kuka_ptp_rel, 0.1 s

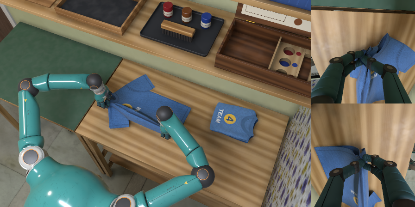R joints 112 70 -65 107 -88 93 62, 533 -187 95, 13 0 -99, -99 -1 -13, 0, tips 0 -4 141, 12 7 144, -12 5 144. L joints 128 71 -87 105 -80 82 61, 539 183 94, 12 0 -99, 99 0 12, 0, tips 0 4 142, 12 -7 144, -12 -6 144. Torso joints 348. Base. Camera -51 -535 1506, 42 30 -86, 48 -88 -7

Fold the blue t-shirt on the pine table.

R: PTP_REL {A1 0.61, A2 0.30, A3 0.39, A4 0.60, A5 -0.03, A6 0.47, A7 0.43}
R: GRIP(0.1)
L: PTP_REL {A1 0.66, A2 0.40, A3 0.39, A4 0.68, A5 -0.34, A6 0.37, A7 0.51}
L: GRIP(0.1)
